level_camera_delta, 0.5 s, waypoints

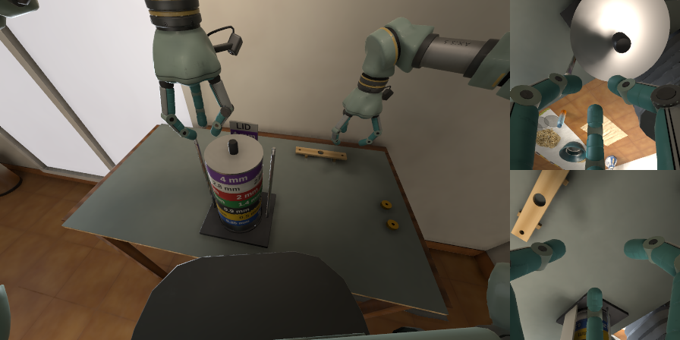R 279 346 455, 0 100 0, -5 0 -100, 65, tips 0 -41 142, 35 20 142, -35 20 142. L -97 197 293, 0 100 0, 96 0 -27, 31, tips 0 24 147, 20 -12 147, -20 -11 147. Base. Head -3 47. Camera 537, 0 73 68, 100 0 0

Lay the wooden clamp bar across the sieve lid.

R487626605501519500501t500500500i500500500m500500500 L500500500500500500501t500500500i500500500m499500500 B500500500
